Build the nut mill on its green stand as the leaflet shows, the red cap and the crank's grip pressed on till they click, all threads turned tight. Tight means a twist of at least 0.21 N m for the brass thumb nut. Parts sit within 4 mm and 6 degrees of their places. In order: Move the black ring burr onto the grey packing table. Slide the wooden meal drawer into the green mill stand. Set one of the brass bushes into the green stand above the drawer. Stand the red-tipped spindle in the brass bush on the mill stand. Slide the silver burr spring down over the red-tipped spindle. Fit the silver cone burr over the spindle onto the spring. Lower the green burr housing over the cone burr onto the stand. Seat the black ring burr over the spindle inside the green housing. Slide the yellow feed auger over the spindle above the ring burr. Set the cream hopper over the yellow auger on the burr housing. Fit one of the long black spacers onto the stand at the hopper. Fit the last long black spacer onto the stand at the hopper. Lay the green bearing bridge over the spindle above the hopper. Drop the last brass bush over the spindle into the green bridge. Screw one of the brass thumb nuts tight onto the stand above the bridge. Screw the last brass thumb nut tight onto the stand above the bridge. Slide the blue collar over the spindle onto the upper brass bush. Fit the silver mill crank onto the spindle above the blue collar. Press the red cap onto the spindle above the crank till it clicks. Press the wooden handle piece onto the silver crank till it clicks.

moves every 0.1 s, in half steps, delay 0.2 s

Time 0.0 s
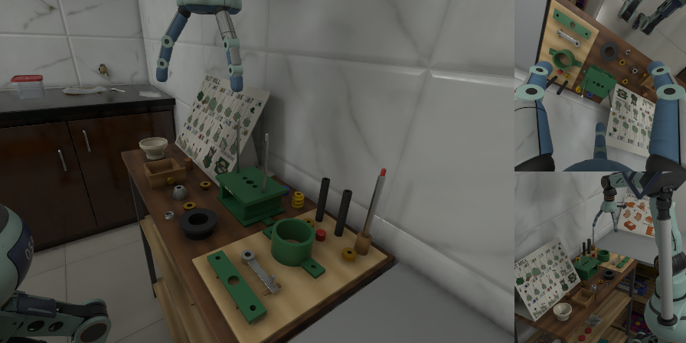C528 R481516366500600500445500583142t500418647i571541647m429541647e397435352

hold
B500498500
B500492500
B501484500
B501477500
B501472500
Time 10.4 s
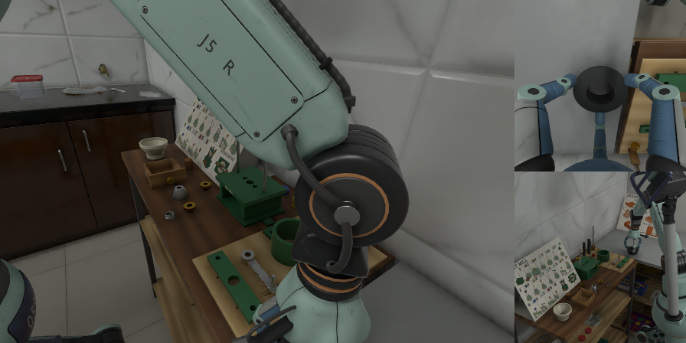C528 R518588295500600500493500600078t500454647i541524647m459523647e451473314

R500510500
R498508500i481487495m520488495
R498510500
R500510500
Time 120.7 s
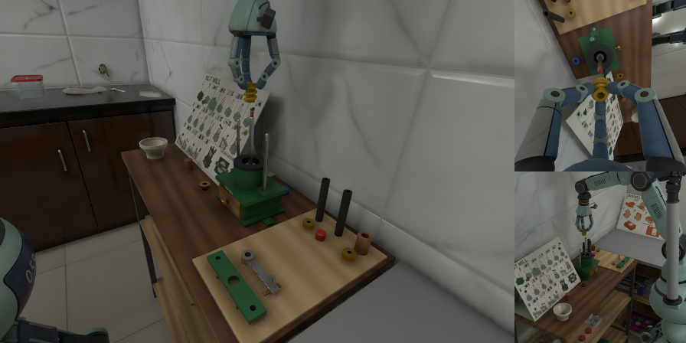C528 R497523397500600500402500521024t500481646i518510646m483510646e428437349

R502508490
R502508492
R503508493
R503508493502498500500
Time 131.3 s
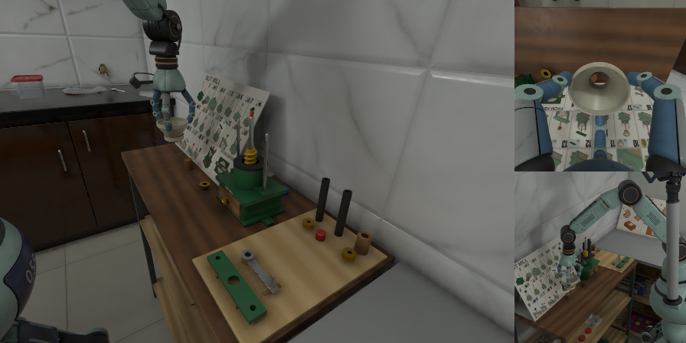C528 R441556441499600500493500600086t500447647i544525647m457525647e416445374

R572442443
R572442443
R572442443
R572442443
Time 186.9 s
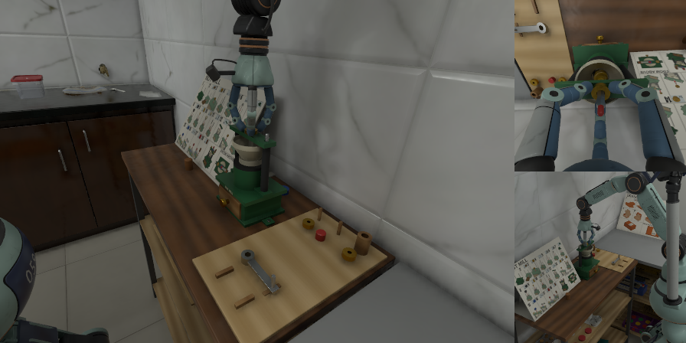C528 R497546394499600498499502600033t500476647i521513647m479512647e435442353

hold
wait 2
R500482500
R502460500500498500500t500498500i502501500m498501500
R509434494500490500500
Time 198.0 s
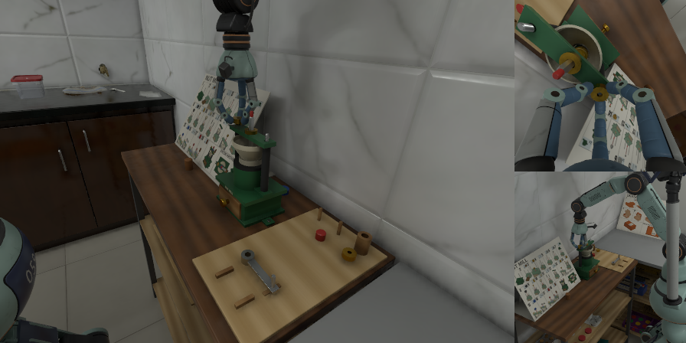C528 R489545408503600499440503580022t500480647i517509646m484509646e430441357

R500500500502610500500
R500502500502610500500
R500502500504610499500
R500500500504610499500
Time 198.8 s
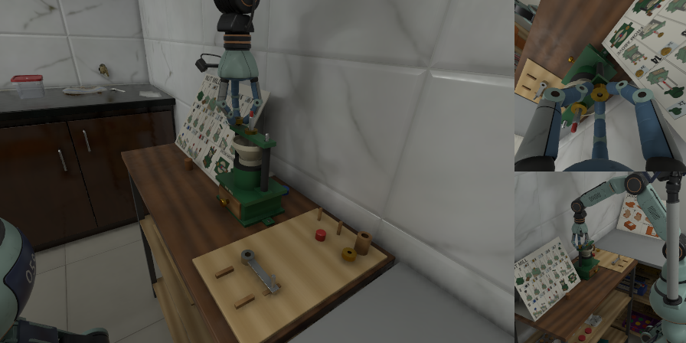C528 R490545407503600498585499553022t500480646i516509647m484509646e430442357

R500502500502610498500
R500502500502610498500
R500502500504610499500
R500502500504610499500
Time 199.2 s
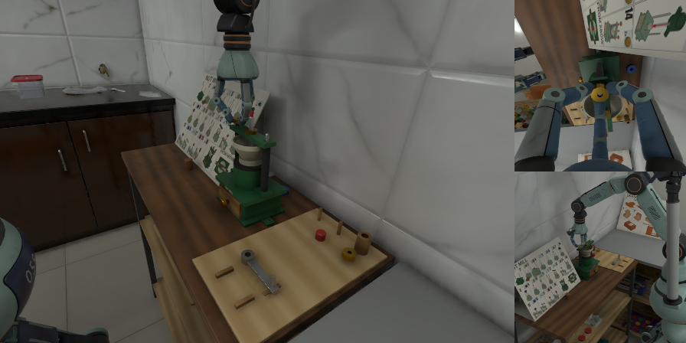C528 R490545407503600499596497474022t500480646i516509647m484509646e430442357

R500502500502610498500
R500502500502610498500
R500502500502612498500
R500502500502610498500
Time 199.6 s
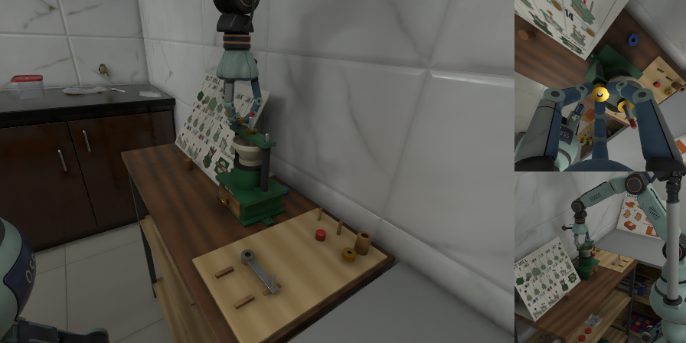C528 R489545407503600499545498411022t500480646i517509647m484509646e430441357

R500502500504610499500
R500502500504608499500t500512494i486491492m514492493
R500502500502576500500t500506498i493496497m506496497
R502502500500534500500t500499500i500501500m499500500
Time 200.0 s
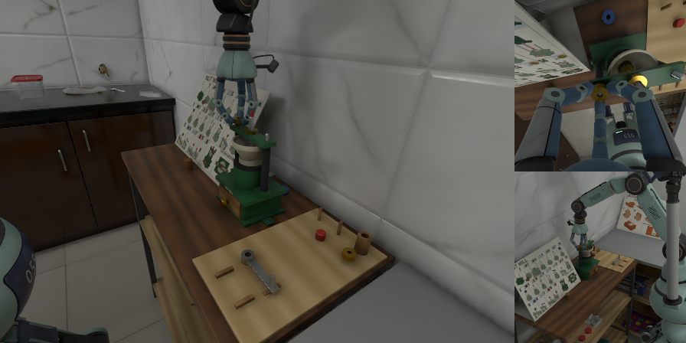C528 R489545407503600499465500406022t500480646i517509647m484509646e430441357

Rt500498500i502501500m498501500
R500502500t500497500i503501500m497501500
Rm498501500
R500500500500500500500
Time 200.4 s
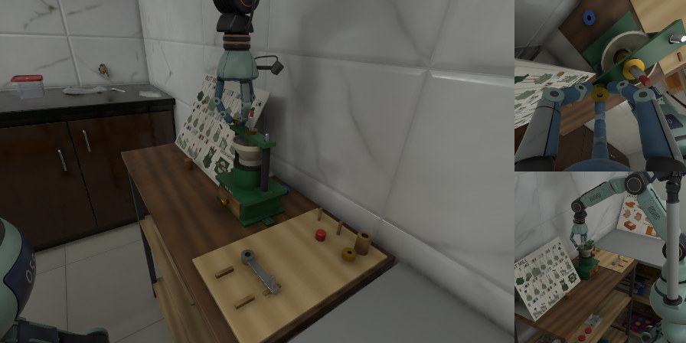C528 R489545407502600499443500418027t500478647i518511647m482510647e430441357

Ri501501500m499501500
R500498500500498500500
R500496500498466500500
R500492500498422500500
R500492500498396502500m500501500
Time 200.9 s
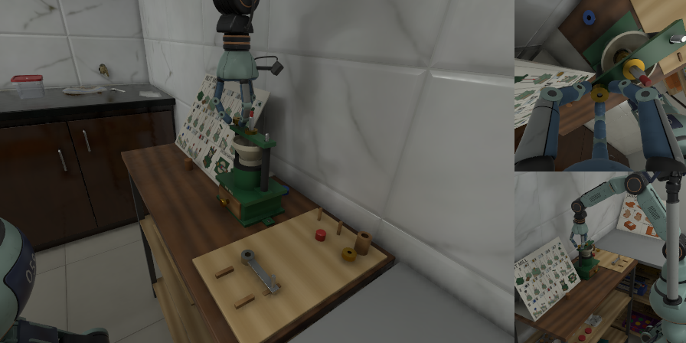C528 R489545407502600499446500416031t500477647i520512647m480511647e430441357

R500496500498392502500
R500500500496388501500
R500500500496388501500
R500500502498390502500
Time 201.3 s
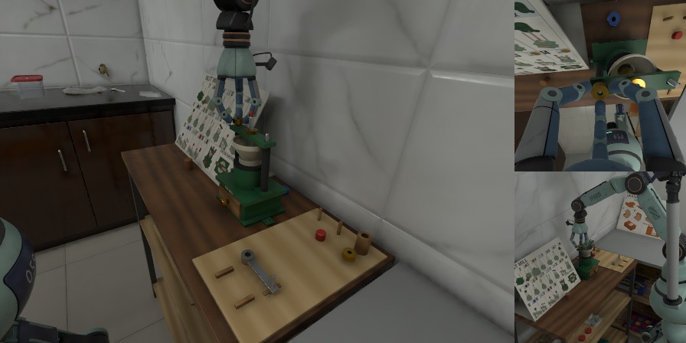C528 R489544407503600499519498402031t500477647i520512647m480512647e430441357

R502500500498390502500
R500500500498390502500
R500500500498388502500
R500498500496390501500
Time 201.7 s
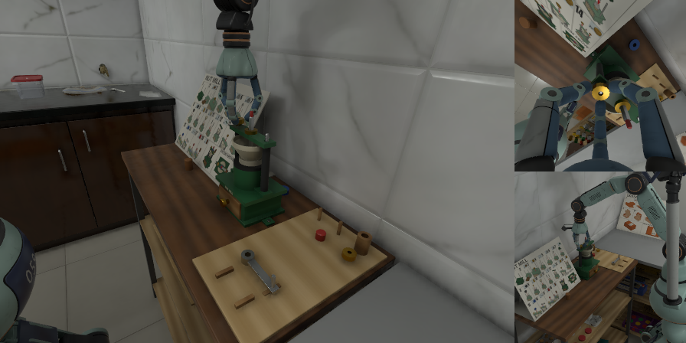C528 R489544407503600498585497448031t500477647i520512647m480512647e430441357

R500498500496390501500
R500500500497390504500
R500500500497388504500
R502500500498388502500
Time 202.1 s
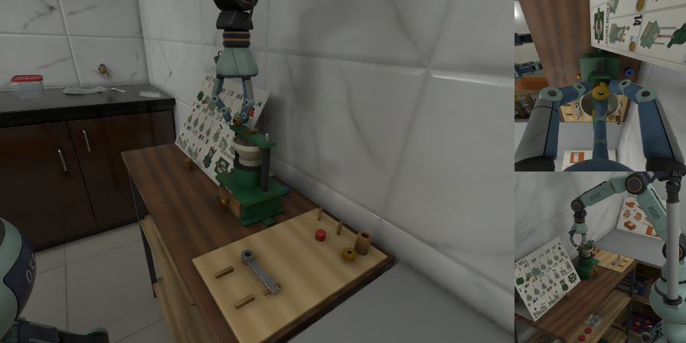C528 R489543407503600498596498528031t500477647i520512647m480512647e430441357

R500500500498390502500
R500500500496390501500
R500500500496390501500
R500500502498388502500
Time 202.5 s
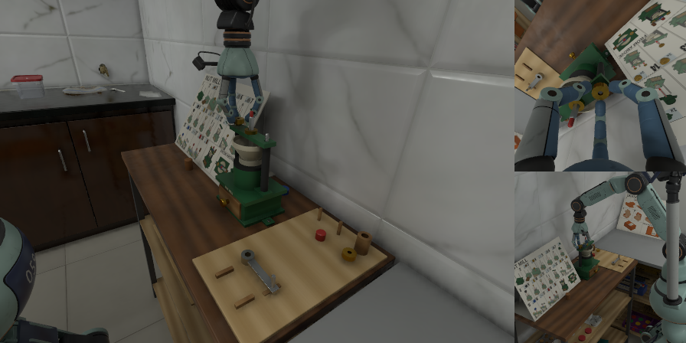C528 R489543407502600498544501590031t500477647i520512647m480512647e430441357

R500500502497390504500
R500500500497390504500
R500500500498390502500
R500500500498390502500
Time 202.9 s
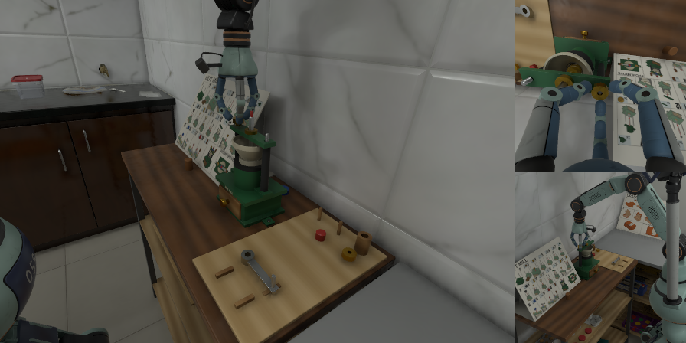C528 R489543407502600498463503593031t500477647i520512647m480512647e430442357

R500500500498390502500
R500500500498390502500
R500502500498390502500
R500504500495388503500
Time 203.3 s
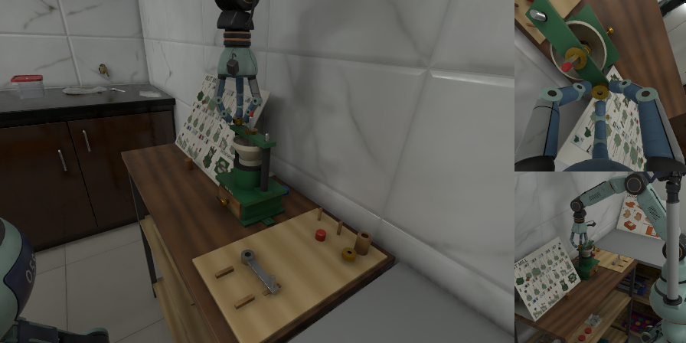C528 R489543407502600498406503535031t500477647i520512647m480512647e430441357

R500506500495392503500t500503500i497498500m502499500
R500506500498422502500t500505500i495497500m504497500
R500504500500466500500t500505500i495497500m504497500
R500500500i499499499m504497500
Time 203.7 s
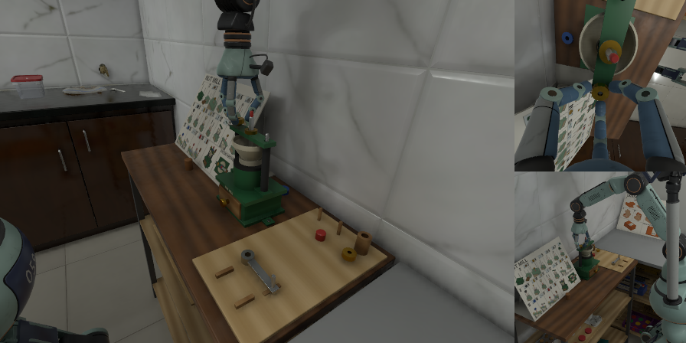C528 R489544407502600497409500457028t500478647i519511647m481511647e431442357

Rt500504498i494497497m504498498
Rt500509496i488493494m510495495
Rt500510495i486492493m512493493
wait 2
R500500500502546498500
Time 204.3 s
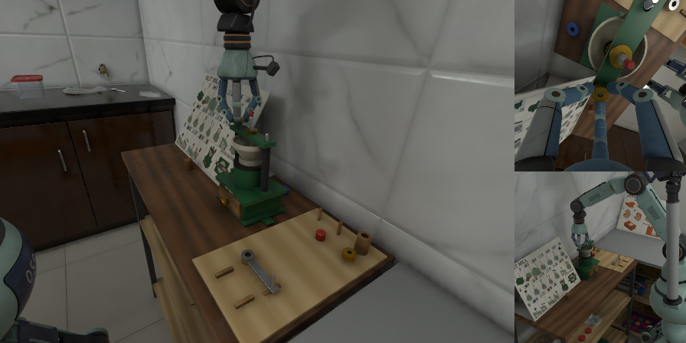C528 R489545407502600497413501451022t500481646i517510647m484510646e431442357

R500500500502592498500
R498498500502610498500t500510496
R498500500502610498500t500511495i485491492m513492493
R498500500503610496500t500513494i484491491m515491492
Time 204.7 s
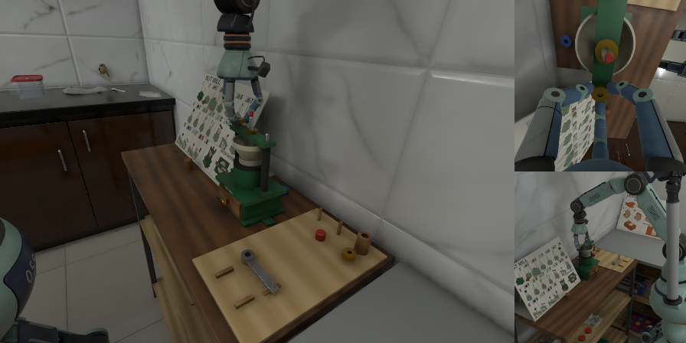C528 R489545407502600497400502503022t500481646i517509647m484509646e431442357

R500498500503612496500t500514494i483491491
R500498500502612498500
R498500500502610498500
R498500500503612496500
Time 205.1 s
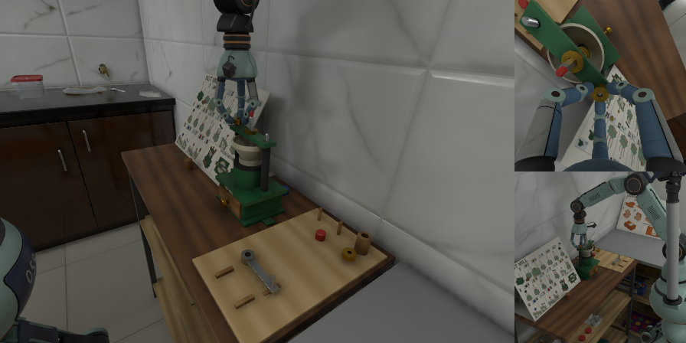C528 R489545407502600497434503575022t500481647i516509646m484509646e431442357

R498498500503612496500
R498498500502610498500i485490492m517491491
R498500500502610498500
R498500500502612498500
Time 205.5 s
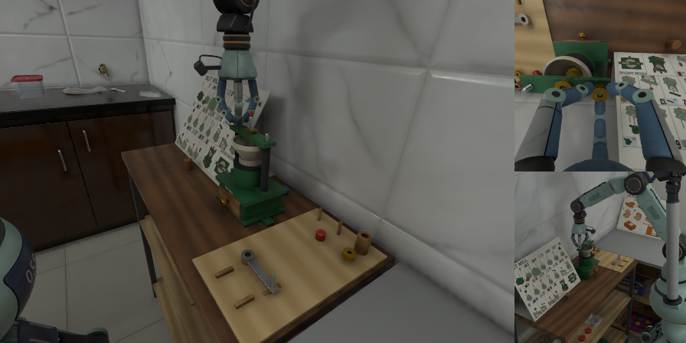C528 R489545407502600497511502599022t500481646i516510646m483509647e431442357

R498500500503610496500
R498500500503610496500
R498500500502610498500
R498500500502612498500
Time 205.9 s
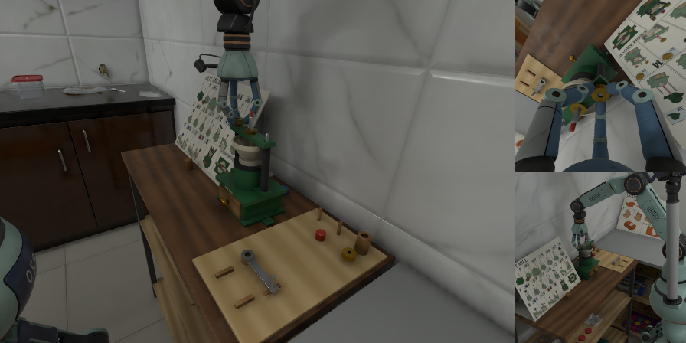C528 R489545407502600497581500559022t500482646i516510646m483510647e430442357

R500500502503612496500
R500500502503610496500
R498500500502612498500
R500500500502612498500
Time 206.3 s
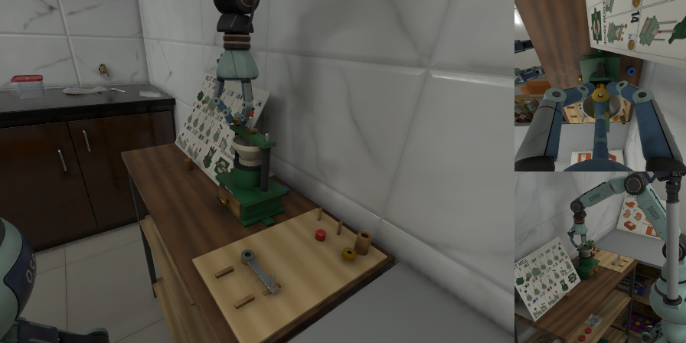C528 R489545407502600498598497480022t500482646i516510647m484510647e431442357

R500500500503610496500
R500500500501610496500
R500500500502612498500
R500500500502612498500
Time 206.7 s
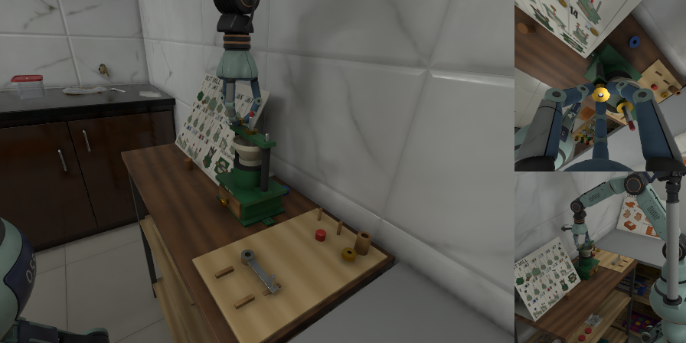C528 R489545407502600497551496414022t500482646i517509647m484510647e431442357

R500500500503612496500t500512494i483490491m515489490
R500500500501612496500
R500500500502602498500t500509496i487493494m512491494
R500500500502564498500t500504498i495498498m504498498
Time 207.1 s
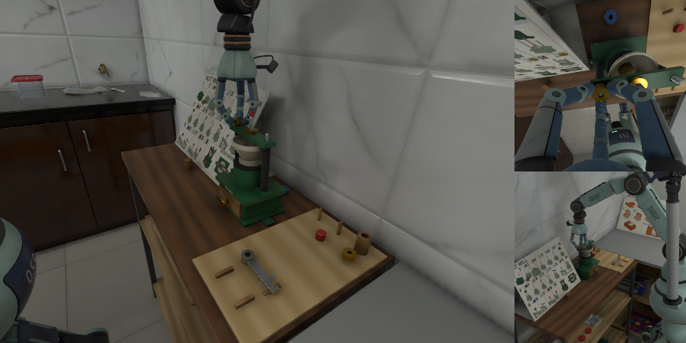C528 R489545407502600497471498404022t500481646i517509647m484510646e431442357

R500498500500524500500t500499500i501501500m499501500
Rt500497500i503502500m498502500
R500500500t500497500i503502500m497502500
hold
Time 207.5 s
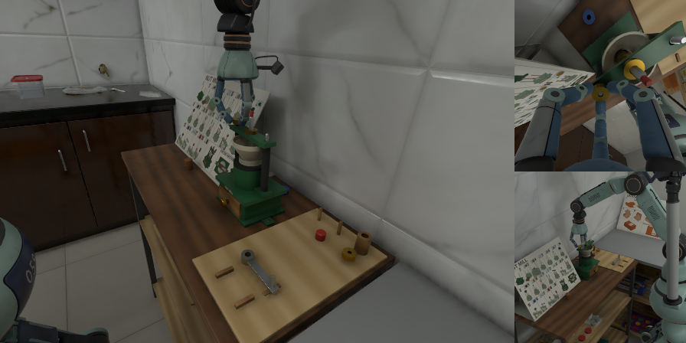C528 R489545407502600497444499417026t500479647i519510647m483511647e431442357

hold
Rm499500500
R500500500500492500500
R500496500500454500500
R500492500498412502500t500499500i499500499
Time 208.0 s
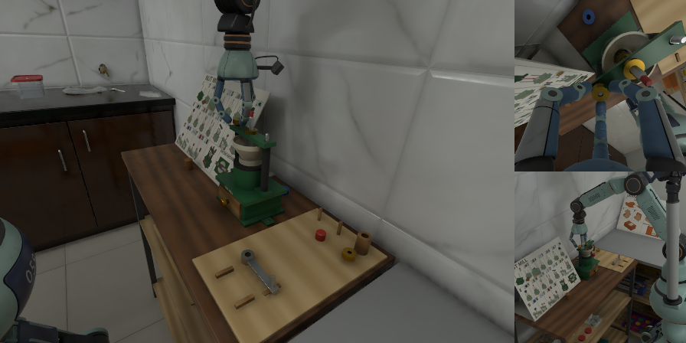C528 R489545407502600497445499417031t500477647i521512647m480512647e431442357

R500492500498392502500
R500498500497390504500
R500500500497390504500
R500500500497388504500
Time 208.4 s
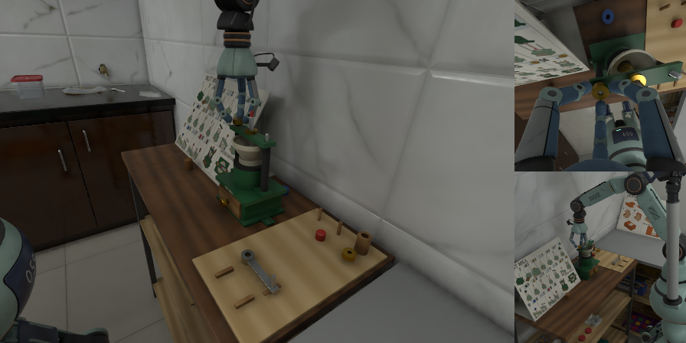C528 R489543407502600497506497400031t500476647i520511646m480512647e430442357

R500500500497388504500
R500500500497390504500
R500500500498390502500
R500500500500388502500
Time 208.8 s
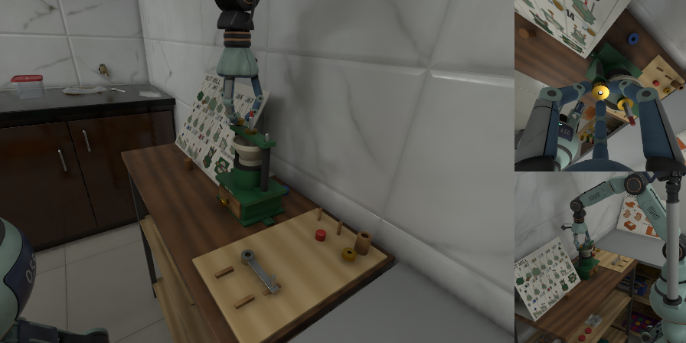C528 R489543407502600497578497437031t500476647i520512646m480512647e431442357

R500500500497390504500
R500500500497390504500
R500500500497388504500
R500500500497388504500
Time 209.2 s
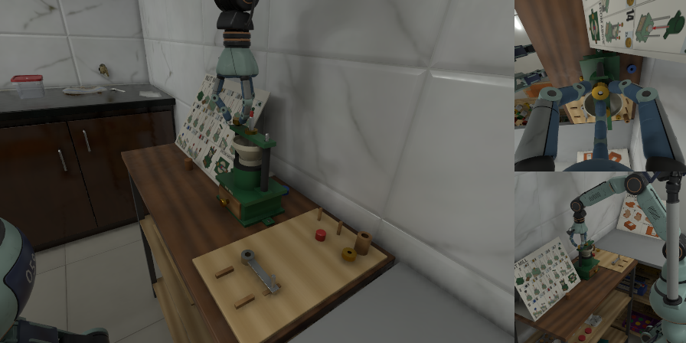C528 R489543407502600497599498515031t500476647i520512646m480512647e430442357

R500500500497388504500
R500500500497390504500
R500500500498390502500
R500500500498388502500
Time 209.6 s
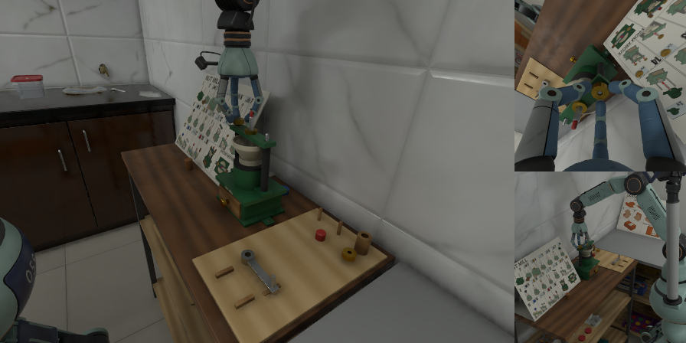C528 R489543407502600497555501583031t500476647i520512646m480512647e431442357

R500500500497390504500
R500500500497390504500
R500500500497388504500
R500500500497388504500
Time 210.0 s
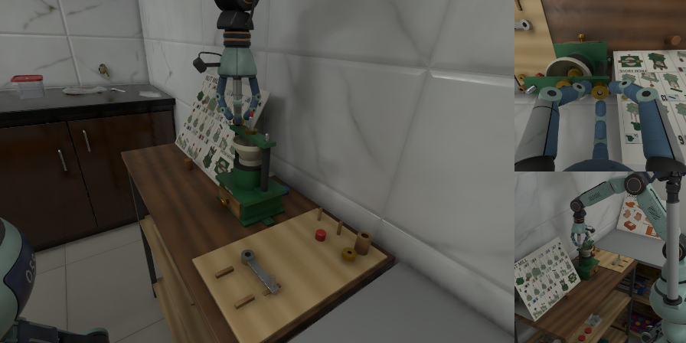C528 R489543407502600497476503597031t500476647i520512646m480512647e430442357

R500500500498388502500
R500500500500390502500
R498502500497388504500
R500504500497388504500
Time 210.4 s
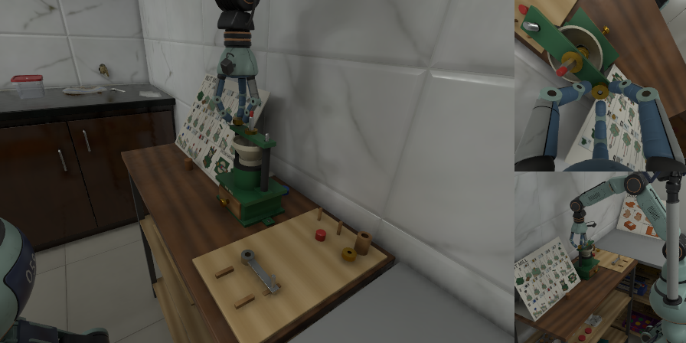C528 R489543407502600497407503538031t500476647i520512646m480512647e430442357

R500506500498390502500
R500506498498398502500t500505500i496498500m504497500
R500504500500434502500
Rt500505500i496498500m504497500
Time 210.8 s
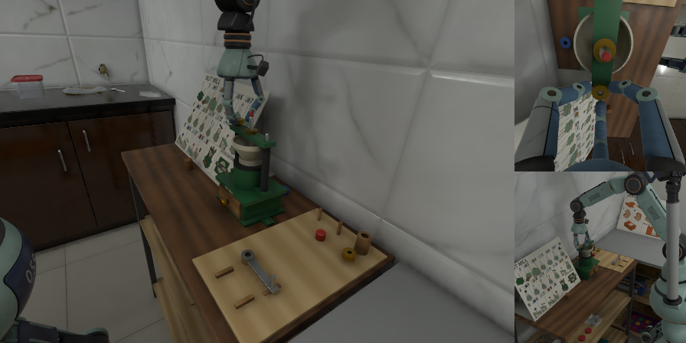C528 R489544407502600497406501467031t500477647i520511646m480512647e431442357

R500500500t500499500i501500500
R500500500500500500500t500505498i494496497m506496497
Rt500511495i488492493m512493493
Ri488493494
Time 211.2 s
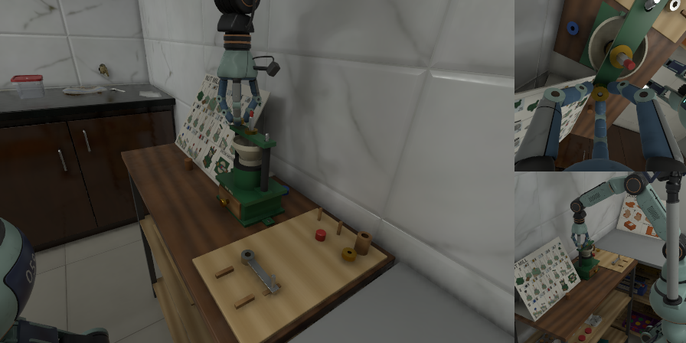C528 R489545407502600497414500449024t500480647i517510646m484510647e431442357

hold
Rt500509496m510494495
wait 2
R500500500500546498500t500513494i484490491m516490491
R500500500500592498500t500515493i482489490m518489490
R500498500502610498500t500517492i480488488m520488488
R500498498503612496500t500519490i477487486m522487486
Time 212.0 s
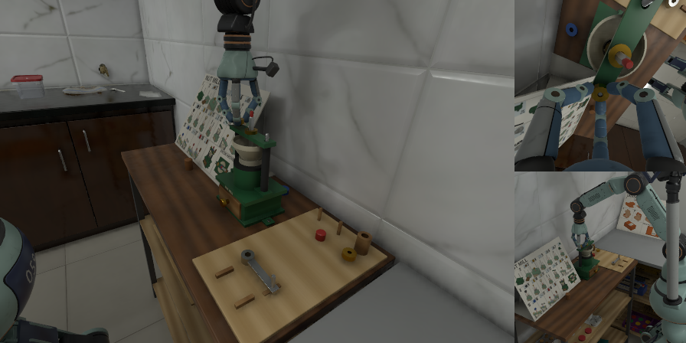C528 R489545407502600497404501471022t500481646i517509646m485510646e431442358

R500500498503610496500t500521489i475486484m524485484
R498498498502610498500t500522488i474485483m525484482
R498498498502610498500
R498498498501610496500
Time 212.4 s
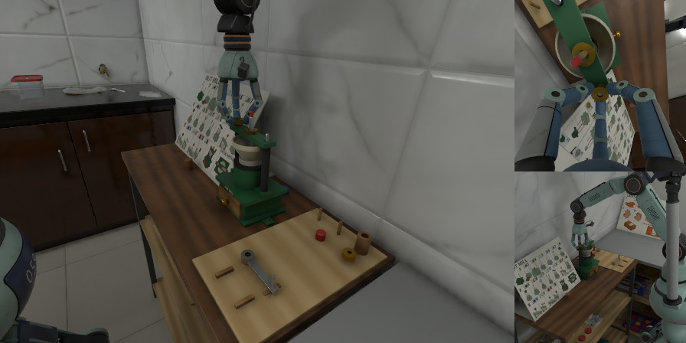C528 R489545407502600498414503551021t500481646i516509646m485510646e431442357

R498498498501612496500
R498498498502612498500
R498498498502612498500
R498498498503610496500
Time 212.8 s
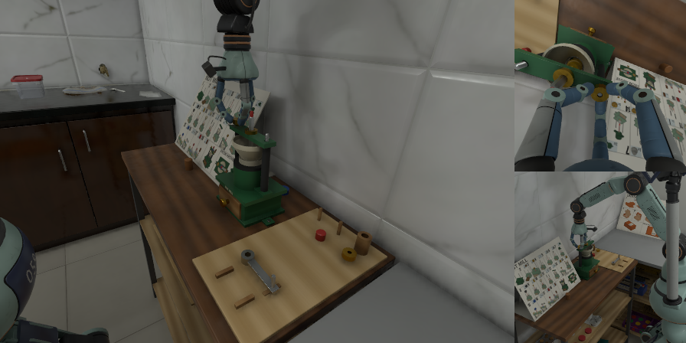C528 R489545407502600497480503598021t500481646i516509645m484509646e431442357

R496498499503610496500
R496498499502610498500
R498498500502612498500
R498498500501612496500
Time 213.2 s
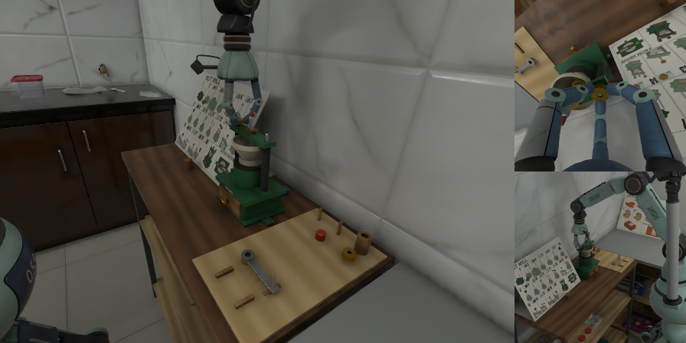C528 R489545407502600498558501581021t500482646i515510645m484510646e431442357

R496498499501612496500
R498498500502612498500
R498498500502612498500
R498498500503610496500
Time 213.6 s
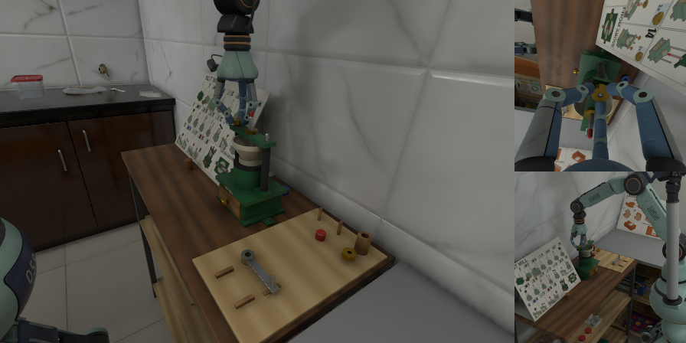C528 R489545407502600497599498511021t500482646i516510646m484510646e431442357

R498498500503610496500
R498498500503612496500
R498498500500612498500
R498498500500612498500
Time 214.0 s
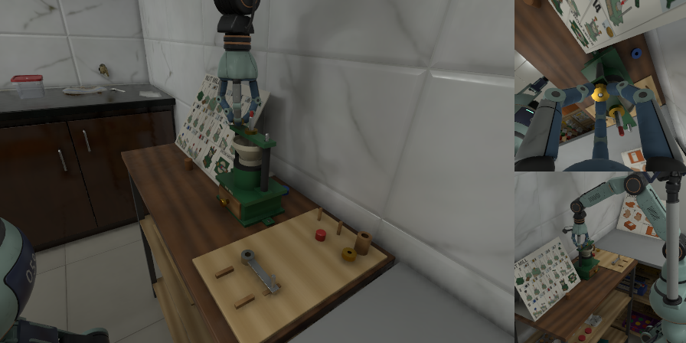C528 R489545407502600498575497434021t500482646i516510646m485510646e431442357

R498500500503610496500
R498498500503610496500
R498498500502612498500
R500500500500604498500t500516493i479488488m520487488
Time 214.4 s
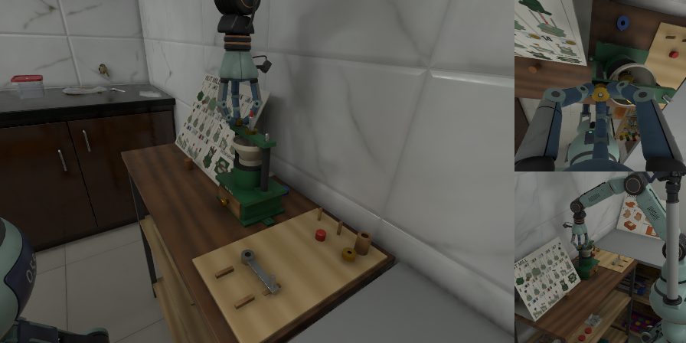C528 R489545407502600498501498400021t500482646i516510646m485510646e431442357

R500498500500566498500t500505498i493496497m507495497
Rt500499500i501501500m499500500
R498500500500504500500t500497500i502502500m497502500
Rt500498499
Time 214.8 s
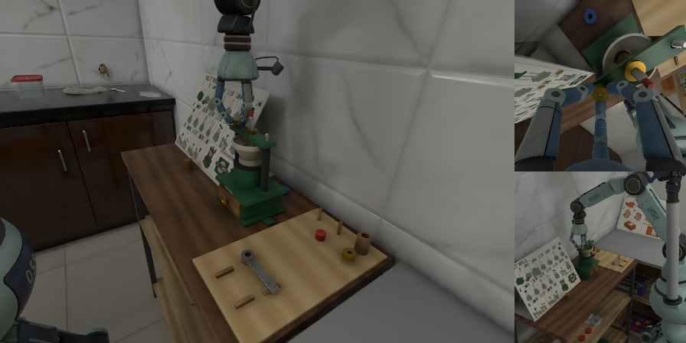C528 R489545407502600497444499417023t500481646i517510646m484510646e431442357

R500500500
R500500500500492500500
R500496500500454502500
R500490500498414502500
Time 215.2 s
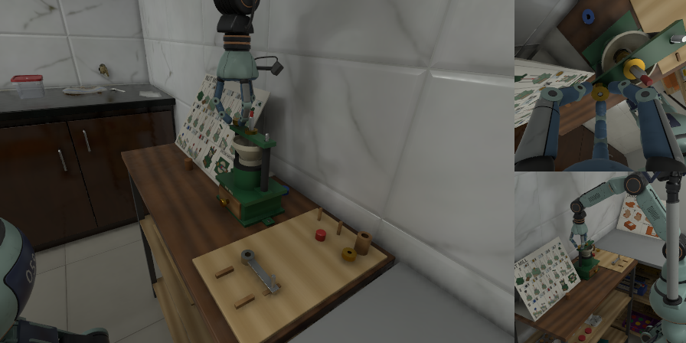C528 R489545407502600497445499417028t500478646i519511646m482512646e431442357

R500492500498396502500
R500498500497392504500
R500500500497392504500t500500501i501500500m499500500
R500500500497392504500t500499501
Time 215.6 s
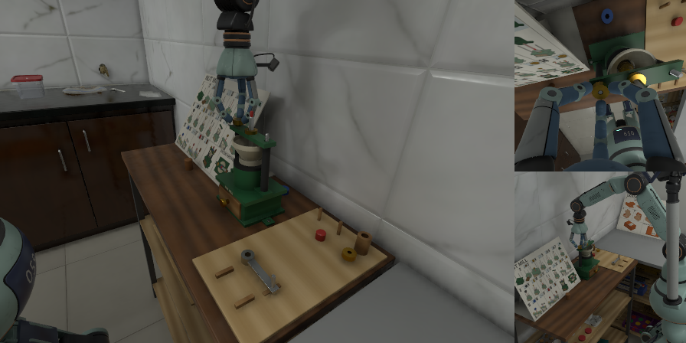C528 R489544407502600497514497401028t500478646i519512646m482512646e430442357

R500500500500392502500m499500500
R500500500500392502500i501500500m499500500
R500500500497392504500t500499500
R500500500497390504500
